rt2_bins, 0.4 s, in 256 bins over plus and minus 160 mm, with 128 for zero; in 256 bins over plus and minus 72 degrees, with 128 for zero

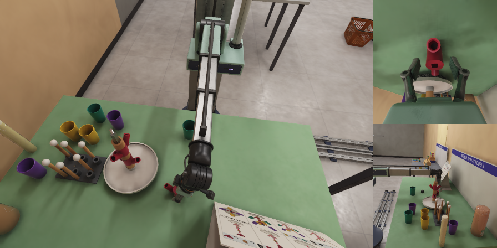R 911 -59 53, -5 -28 -96, 98 -18 0, 68. Base. Camera 1118 -15 815, -57 -6 -82, -13 99 2

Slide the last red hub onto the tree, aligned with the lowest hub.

0 127 125 119 125 129 128 75 128 128 128
